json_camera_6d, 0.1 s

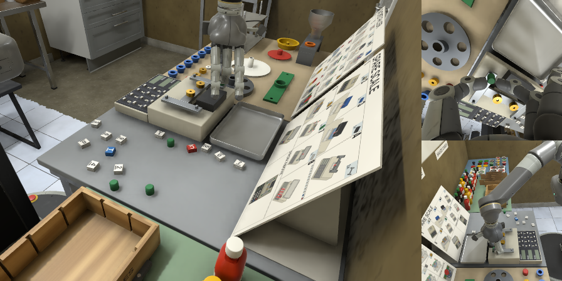R 33 -178 811, -7 80 60, 6 60 -80, 15, tips 0 -21 158, 30 120 161, 0 18 160, -30 119 161. Camera 470, 7 -77 -63
{"arm": {"position": [0.033, -0.178, 0.811], "rotation": [0.996, 0.019, 0.090, 0.060, 0.599, -0.798], "gripper": 0.015, "thumb": [0.000, -0.021, 0.158], "index": [0.030, 0.120, 0.161], "middle": [0.000, 0.018, 0.160], "ring": [-0.030, 0.119, 0.161]}}

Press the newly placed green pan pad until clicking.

{"arm": {"position": [0.034, -0.182, 0.803], "rotation": [0.996, 0.019, 0.089, 0.060, 0.596, -0.801], "gripper": 0.016, "thumb": [0.000, -0.020, 0.158], "index": [0.030, 0.124, 0.158], "middle": [0.000, 0.018, 0.160], "ring": [-0.030, 0.123, 0.158]}}
